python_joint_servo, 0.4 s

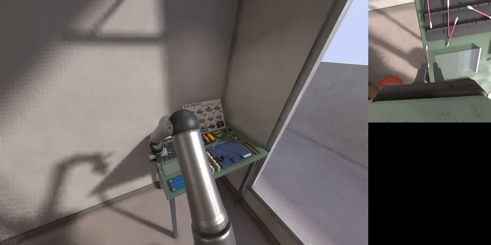R joints 5 39 13 99 -11 44 17, 572 38 50, -1 0 -100, -7 -100 0, 18. Torso joints 535. Base. Camera 15 114 719, 77 -35 -53, -41 -91 0
arm.servo_j([0.093, 0.673, 0.221, 1.733, -0.197, 0.770, 0.293])
arm.gripper.move(0.018)
torso.move(0.535)
base.move(0.000, 0.000, 0.000)

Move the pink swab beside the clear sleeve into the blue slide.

arm.servo_j([0.099, 0.702, 0.241, 1.689, -0.221, 0.778, 0.317])
